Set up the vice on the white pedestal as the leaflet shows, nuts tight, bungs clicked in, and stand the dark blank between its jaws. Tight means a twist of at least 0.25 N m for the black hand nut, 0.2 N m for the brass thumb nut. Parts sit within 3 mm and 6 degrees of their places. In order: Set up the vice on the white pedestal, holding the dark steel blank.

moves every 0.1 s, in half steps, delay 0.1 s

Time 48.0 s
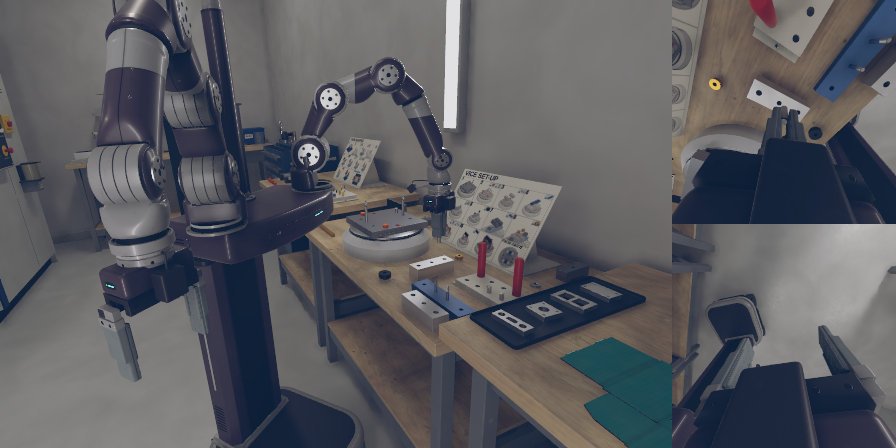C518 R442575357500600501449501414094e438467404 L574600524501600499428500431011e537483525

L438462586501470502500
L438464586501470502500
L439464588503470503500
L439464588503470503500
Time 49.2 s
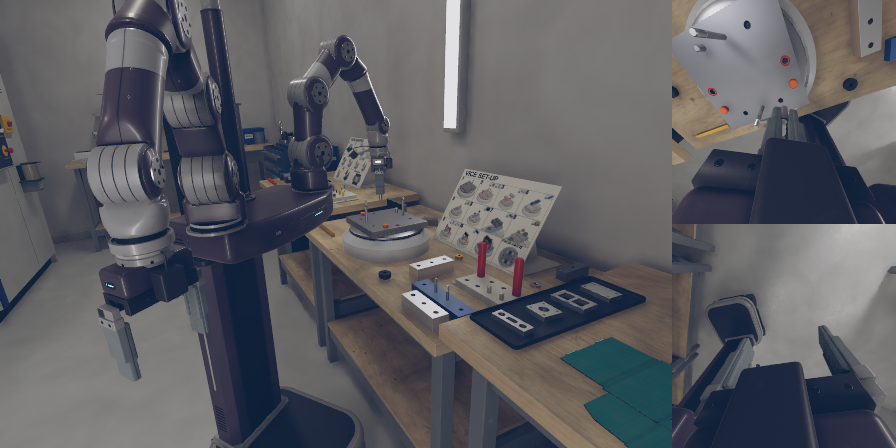C518 R442575357500600501449501414094e438467404 L536577579502600499486500401011e505465549

L440496590502470504500
L446518579503472503500
L458540561503478501500
L476558536503488501500
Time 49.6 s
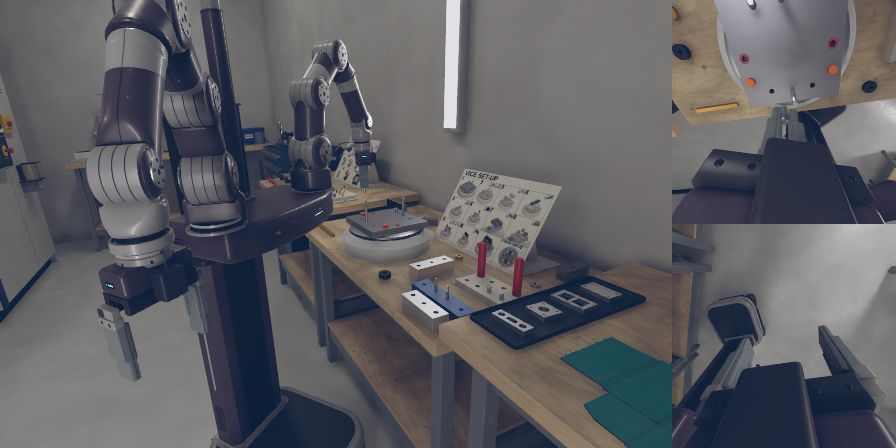C518 R442575357500600501449501414094e438467404 L524576597501600499507499400011e501467558

L491566515
L497570503
L498570501
L500562500
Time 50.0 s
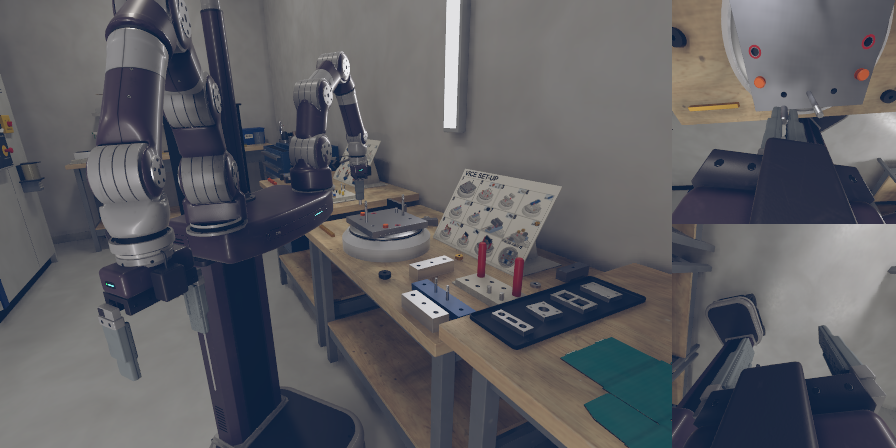C518 R442575357500600501449501414094e438467404 L520590602500600500512500401011e503475568

L500550500
L500528500
L500508500
hold
